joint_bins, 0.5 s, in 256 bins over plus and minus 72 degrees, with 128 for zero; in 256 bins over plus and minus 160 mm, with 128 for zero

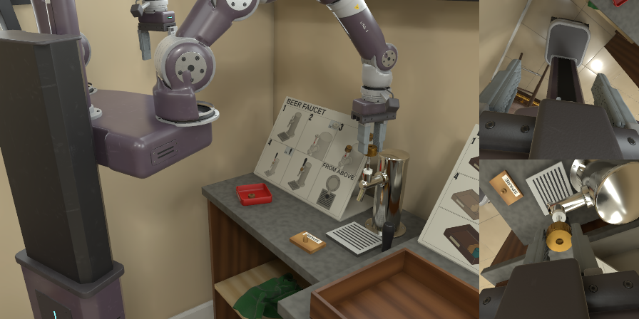R joints 37 39 24 78 0 39 -89, 426 -463 267, 0 0 -100, 79 -61 0, 32. L joints -15 -3 6 126 0 51 15, 321 121 461, 0 0 -100, 0 -100 0, 94. Torso joints 891. Base. Camera -603 -763 674, 76 51 -39, 55 -83 -2

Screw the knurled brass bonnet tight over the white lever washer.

128 130 129 127 128 126 128 59 128 128 128 128 128 128 128 255 128 128 128 128
